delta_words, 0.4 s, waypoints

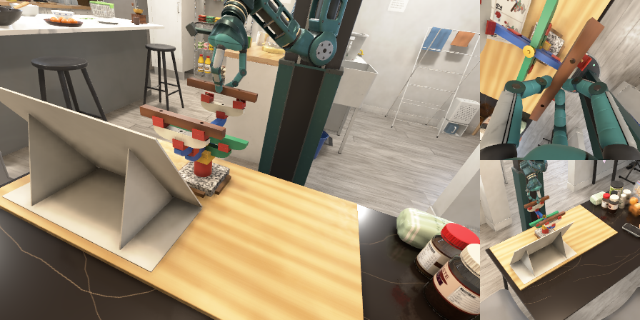R -25 178 642, -4 100 -7, 36 9 93, 15, tips 0 -23 153, 11 6 149, -11 6 150. Base. Camera 444, 6 54 84, 99 -12 0

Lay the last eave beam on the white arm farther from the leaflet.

R left 2 down 1 near 5 tipaway 0 close 15t500518492i495492496m506491495 B472500500
